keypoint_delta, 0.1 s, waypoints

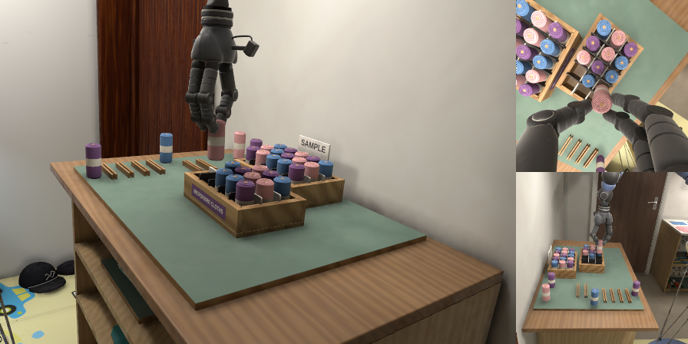R -77 148 858, 2 100 -3, -44 -2 -90, 21, tips 0 -26 176, 15 23 178, -15 12 178. Base. Camera 339, 2 28 96, 100 -8 0

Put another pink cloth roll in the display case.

R500509500494500486507501513t500507498i500494498m500495498 B500499500
